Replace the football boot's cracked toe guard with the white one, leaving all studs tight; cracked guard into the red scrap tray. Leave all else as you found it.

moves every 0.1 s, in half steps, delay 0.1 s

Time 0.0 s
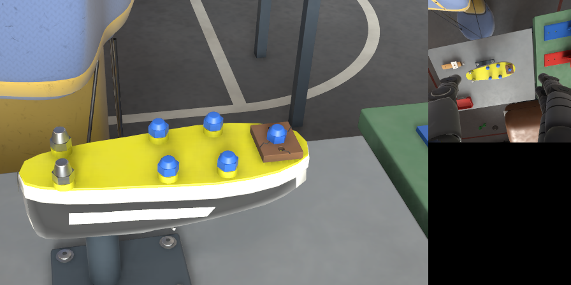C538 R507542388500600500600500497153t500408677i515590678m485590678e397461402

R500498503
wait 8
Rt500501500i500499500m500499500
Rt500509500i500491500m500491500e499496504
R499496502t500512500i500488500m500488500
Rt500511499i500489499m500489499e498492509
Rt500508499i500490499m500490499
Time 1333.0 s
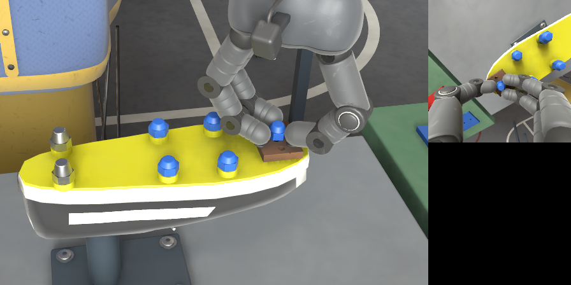C538 R521597381500600500410500545007t500484659i515513660m485513660e416464396

Ri500499500m500494500
Rt500501499i500499499m500499499
R502498501500498500500t500504498i500498498m500499498
Rt500506497i500497498m500498497
R499498502499496502500t500503499i500498499m500498499
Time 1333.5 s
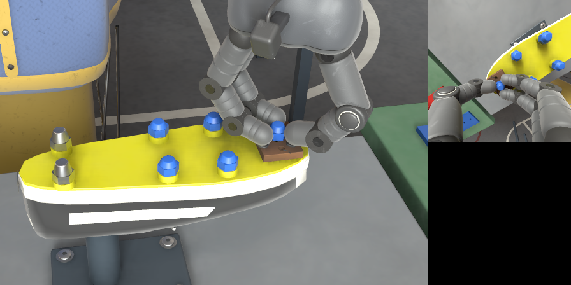C538 R520597381500600500410500544005t500484659i515511660m485511661e416464396

Rt500499500i500499500m500499500
Rt500497501i500501501m500500501
Rt500496500i500503500m500502500
Rt500496500i500504500m500504500
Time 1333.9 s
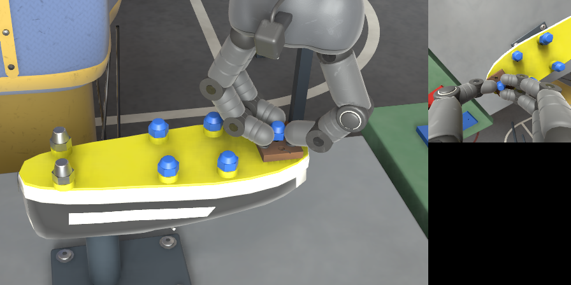C538 R520597381499600500409500542006t500483659i515511660m485511661e417464396

Rt500495500i500505500m500505500
Ri500507500m500510500
R500498503t500498500i500506500m500508500
Rm500504500
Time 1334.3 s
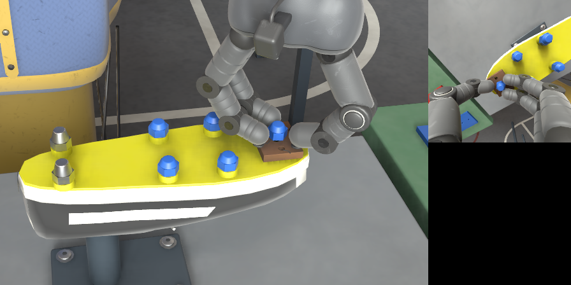C538 R520597381499600500409500542018t500478659i515518660m485519661e417464396

hold
Rt500501500
hold
R502498501498502499500
R502498501498504499500t500505500i500495500m500495500
R500498503500504500500m500494500
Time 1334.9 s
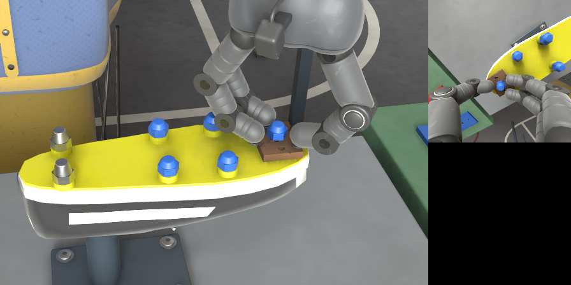C538 R521597381500600499410500543020t500478659i515521660m485521661e417464396

Rt500504500i500495500
Rt500503500i500495499m500494499
Rt500503500i500495500m500494500
Rt500503500i500495500m500495500
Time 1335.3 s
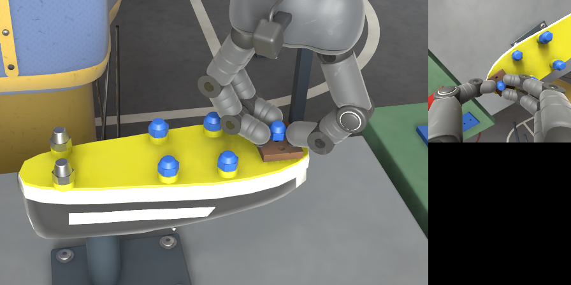C538 R521597381500600500410500545009t500483659i515515660m485515660e417464396

Rt500499500i500501500m500495500
Rt500500499i500499499m500499499
Rt500502498i500498498m500498498
R502498501500498500500t500504498i500497499
hold
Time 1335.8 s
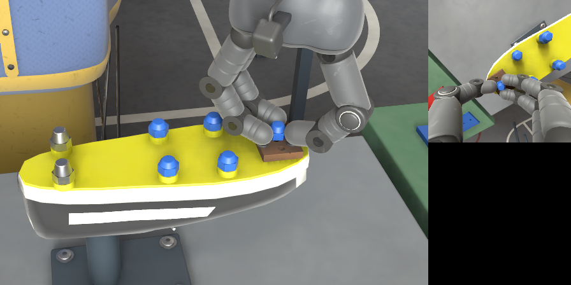C538 R521597381500600500410500544005t500484658i515512660m485511660e417464396

R499498502500498500500t500502499
R499498502500498500500t500500499i500499500m500499500
Rt500498500i500501500m500501500
Rt500497500i500503500m500502500
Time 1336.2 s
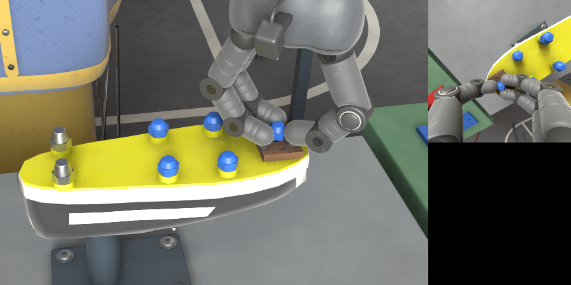C538 R521597381500600500410500543006t500484658i515513660m485512660e417464396

Rt500496500i500504500m500504500
Rt500495500i500505500m500505500
Ri500506500m500509500
hold
Rm500504500
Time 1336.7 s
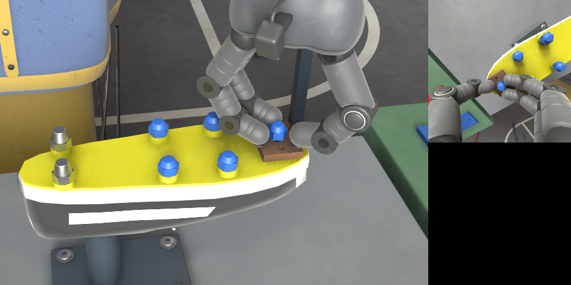C538 R521597381500600500410500543016t500479658i515518660m485517660e417464396

Rt500499501
Rm500499500
hold
R500498503500502500500
Rt500505500i500496500m500496500
R499496502500502500500i500495500m500495500
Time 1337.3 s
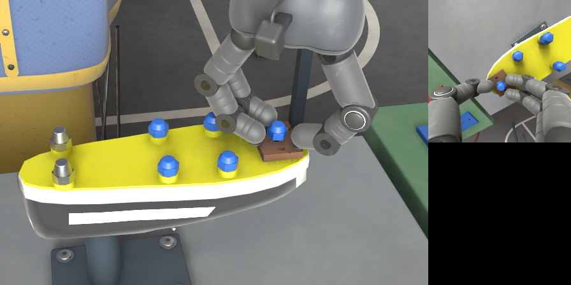C538 R521597381500600500410500543021t500478659i515520660m485520660e417464396

Rt500505500i500495500m500495500
Rt500504500i500495500m500495500
Rt500503500i500495500m500495500
Rt500503500i500495500m500495500
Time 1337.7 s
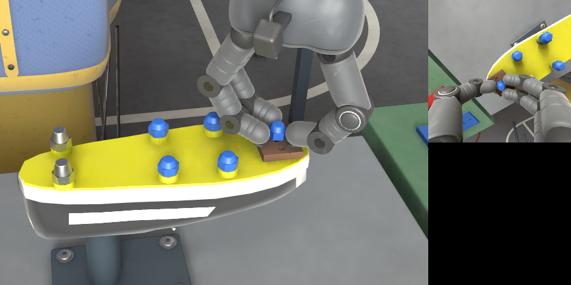C538 R521597381500600500410500544008t500484659i515514660m485514660e417464396

Rt500498500i500495500m500494500
Ri500500499m500494500
R500500503t500502499i500499499m500499499
Rt500505498i500498498m500498497
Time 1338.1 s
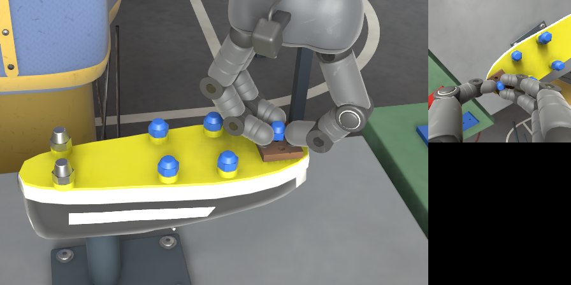C538 R520597381500600500410500544006t500483659i515511660m485511661e417464396

R502498501500498500500t500506497i500496498m500497497
Rt500503498i500497499m500498498e502498504
R500498503500498500500t500500499i500499500m500499500
Rt500498501i500501501m500501501
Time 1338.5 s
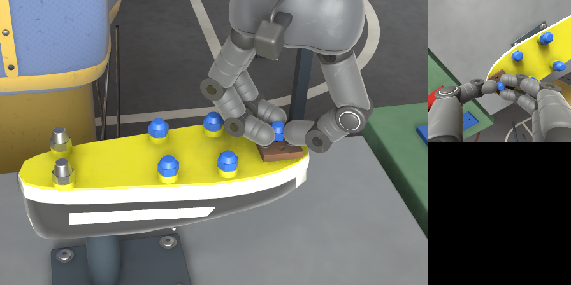C538 R521597381500600500410500543004t500485658i515511660m485511660e417464397

Rt500497501i500503500m500502501
Rt500496500i500504500m500504500
Rt500495500i500505500m500505500
R499498502t500495500i500509500m500510499
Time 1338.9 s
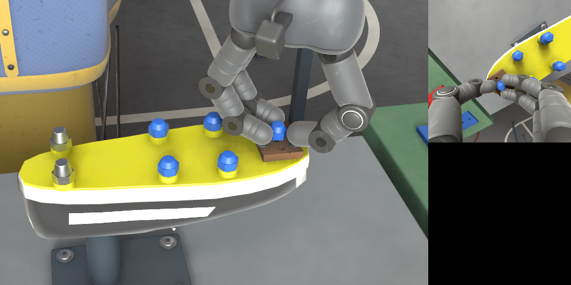C538 R521597381500600500410500543010t500481659i515514660m485514661e417463397

Rt500497500i500507500m500507500
Rt500499500i500504500m500504500
hold
hold
R499498502498502499500
